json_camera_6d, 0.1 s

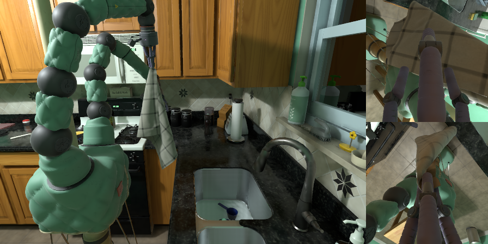R -152 -278 949, 4 87 49, 97 9 -23, 4. L -130 -67 1154, 25 85 -46, 65 -50 -58, 63. Camera 842, -2 -95 -30
{"right": {"position": [-0.152, -0.278, 0.949], "rotation": [0.243, -0.488, 0.839, 0.969, 0.090, -0.229], "gripper": 0.004}, "left": {"position": [-0.130, -0.067, 1.154], "rotation": [0.718, 0.151, 0.679, 0.649, -0.498, -0.575], "gripper": 0.063}}

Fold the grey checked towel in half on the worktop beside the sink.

{"right": {"position": [-0.152, -0.277, 0.948], "rotation": [0.094, -0.559, 0.824, 0.977, -0.108, -0.184], "gripper": 0.000}, "left": {"position": [-0.130, -0.067, 1.154], "rotation": [0.718, 0.150, 0.680, 0.649, -0.498, -0.575], "gripper": 0.063}}
